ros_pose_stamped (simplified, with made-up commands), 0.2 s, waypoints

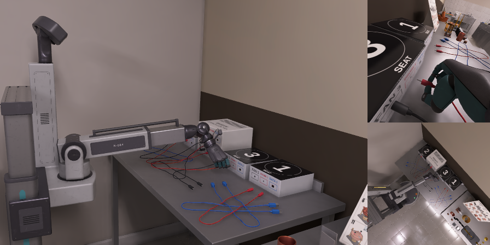R 769 -179 30, 39 5 -92, 0 -100 -6, 0, tips 17 36 104, 20 59 104, 7 32 69, -8 29 64, -17 31 56. Base. Camera -127 -1646 683, 40 89 -24, 92 -40 3
pose: {position: {x: 0.7685, y: -0.1790, z: 0.0304}, orientation: {x: -0.980, y: 0.008, z: -0.198, w: 0.027}}
gripper: {position: 0.0000}
thumb: {thumb_x: 0.0174, thumb_y: 0.0358, thumb_z: 0.1041}
index: {index_x: 0.0196, index_y: 0.0586, index_z: 0.1042}
middle: {middle_x: 0.0070, middle_y: 0.0324, middle_z: 0.0695}
ring: {ring_x: -0.0078, ring_y: 0.0292, ring_z: 0.0635}
little: {little_x: -0.0174, little_y: 0.0307, little_z: 0.0561}
base: {forward: 0.0000, left: 0.0000, turn_left: 0.000}

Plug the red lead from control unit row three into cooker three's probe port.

pose: {position: {x: 0.7839, y: -0.1775, z: 0.0312}, orientation: {x: -0.978, y: 0.003, z: -0.207, w: 0.026}}
gripper: {position: 0.0004}
thumb: {thumb_x: 0.0183, thumb_y: 0.0429, thumb_z: 0.1001}
index: {index_x: 0.0208, index_y: 0.0503, index_z: 0.0991}
middle: {middle_x: 0.0070, middle_y: 0.0325, middle_z: 0.0695}
ring: {ring_x: -0.0081, ring_y: 0.0293, ring_z: 0.0622}
little: {little_x: -0.0162, little_y: 0.0309, little_z: 0.0568}
base: {forward: 0.0000, left: 0.0005, turn_left: 0.000}
